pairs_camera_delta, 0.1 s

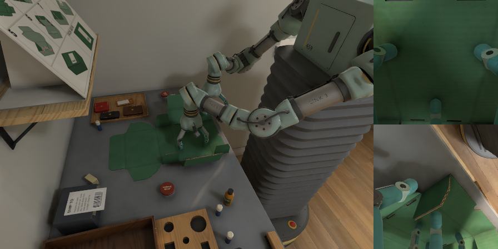R 106 -74 1030, -9 81 58, 56 52 -64, 95, tips 0 -36 147, 82 47 136, -31 18 146. L 19 67 928, 1 75 66, -73 46 -51, 111, tips 0 64 147, 55 -32 147, -55 -32 147. Base. Camera 696, 2 -74 -67

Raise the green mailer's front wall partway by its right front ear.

R: position x=+0 y=+5 z=+5 rotation rx=+0.1 ry=-0.1 rz=+0.2 grip=+4 thumb thumb_x=+0 thumb_y=+0 thumb_z=-1 index index_x=+6 index_y=+3 index_z=-2 middle middle_x=+0 middle_y=+0 middle_z=+0 | L: position x=+0 y=+12 z=+11 rotation rx=+0.1 ry=-0.2 rz=+0.2 grip=+1 thumb thumb_x=+0 thumb_y=+0 thumb_z=+0 index index_x=+0 index_y=+0 index_z=+0 middle middle_x=+0 middle_y=+0 middle_z=+0 | base forward=+0 left=+0 turn_left=+0.0
